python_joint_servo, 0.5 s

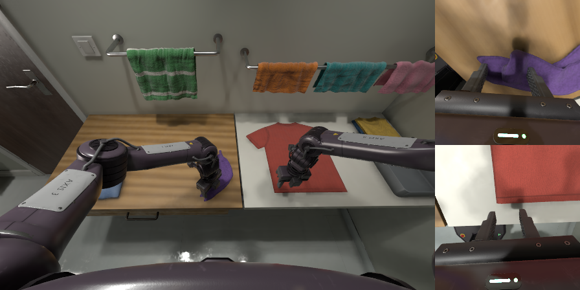R joints 82 49 -119 90 -55 -5 -52, 457 -285 862, 0 0 -100, 6 -100 0, 40. L joints 65 9 -106 63 -60 -14 16, 467 33 795, 1 -1 -100, 79 -61 1, 68. Torso joints 849. Base. Head 0 52. Camera 130 -1 1553, 61 0 -79, 0 -100 0
right.servo_j([1.433, 0.848, -2.077, 1.567, -0.961, -0.092, -0.912])
right.gripper.move(0.040)
left.servo_j([1.127, 0.163, -1.842, 1.096, -1.054, -0.238, 0.275])
left.gripper.move(0.068)
torso.move(0.849)
base.move(0.000, 0.000, 0.000)
head.move(0.002, 0.907)

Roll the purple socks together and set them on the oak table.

right.servo_j([1.434, 0.847, -2.076, 1.567, -0.962, -0.091, -0.912])
left.servo_j([1.124, 0.128, -1.842, 1.031, -1.061, -0.211, 0.253])
left.gripper.move(0.047)
head.move(0.002, 0.905)
